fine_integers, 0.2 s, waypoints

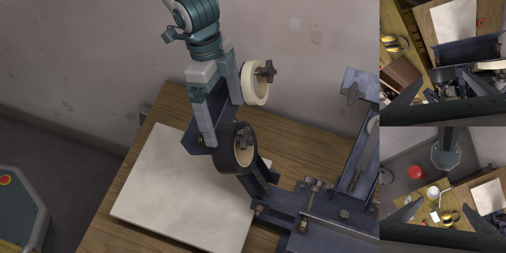R 524 24 657, 0 0 -100, 0 100 0, 128. L 695 559 597, 39 4 -92, -44 89 -14, 128. Camera 1173 54 1556, -43 37 -82, 61 79 4
52406,2419,65743,-7,-31398,30,12800,69527,55896,59672,-6583,26618,-736,12800

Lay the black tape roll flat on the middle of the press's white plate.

52245,2521,65794,-4,-31412,14,12800,70607,55970,59318,-6574,26656,-794,12800
